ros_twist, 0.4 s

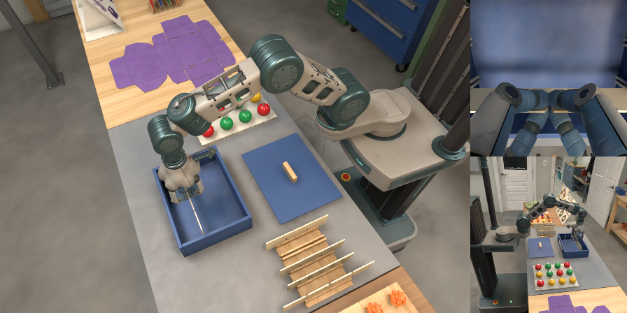R 694 9 103, 0 1 -100, 65 76 1, 4, tips 0 -11 156, 11 0 157, 0 12 156, -12 0 156. Base. Camera 662 509 931, -14 -56 -82, -94 33 -7

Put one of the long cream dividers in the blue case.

twist: {linear: {x: 0.000, y: 0.000, z: -0.030}, angular: {x: 0.00, y: 0.00, z: 0.00}}
gripper: {position: 0.000}
thumb: {thumb_x: 0.000, thumb_y: 0.000, thumb_z: 0.000}
index: {index_x: 0.000, index_y: 0.000, index_z: 0.000}
middle: {middle_x: 0.000, middle_y: 0.000, middle_z: 0.000}
ring: {ring_x: 0.000, ring_y: 0.000, ring_z: 0.000}
cmd_vel: {linear: {x: 0.000, y: 0.000}, angular: {z: 0.000}}
